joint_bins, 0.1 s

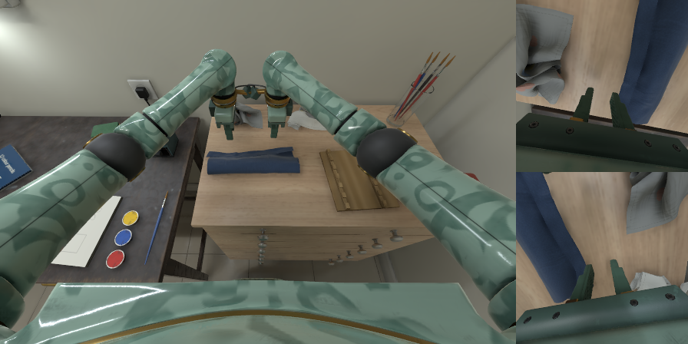R joints 69 2 -55 57 85 -118 -8, 593 -51 879, 7 0 -100, 100 0 7, 30. L joints 68 7 -53 62 91 -124 -7, 584 91 879, 1 0 -100, -100 1 -1, 30. Torso joints 318. Base. Head 0 58. Camera 143 0 1339, 53 0 -85, 0 -100 0

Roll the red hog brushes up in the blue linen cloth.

126 131 129 132 129 128 129 85 128 128 128 128 128 128 128 69 128 128 128 128 128 128
